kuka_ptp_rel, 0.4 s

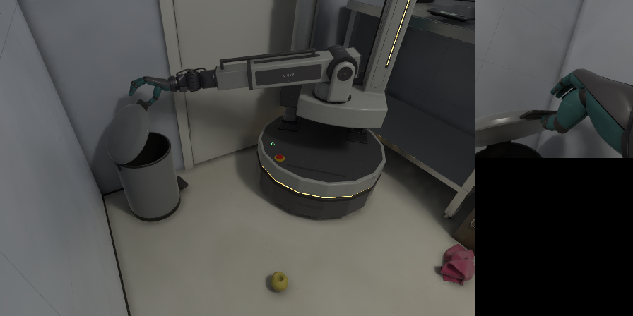R joints 73 83 107 -74 20 93, 367 -729 558, 62 -52 -59, 14 -66 74, 50, tips 15 14 122, 21 79 123, 4 79 123, -12 80 120, -28 81 106. Torso joints 162. Camera 1228 -55 1095, -74 -23 -64, -30 96 0

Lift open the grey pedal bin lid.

PTP_REL {A1 -4.27, A2 5.45, A3 57.6, A4 -20.65, A5 -4.45, A6 22.14}
GRIP(45.8)
SET_thumb({thumb_x 0.2, thumb_y 1.1, thumb_z 0.1})
